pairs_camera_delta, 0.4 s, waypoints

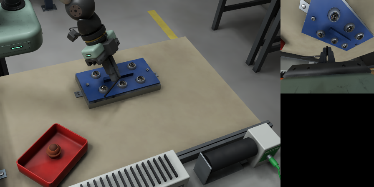R -74 -51 970, 37 79 49, 43 -61 66, 4. Camera 751, 9 -69 -71

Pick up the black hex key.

position x=-33 y=-2 z=-3 rotation rx=+0.5 ry=-11.2 rz=-23.5 grip=-4
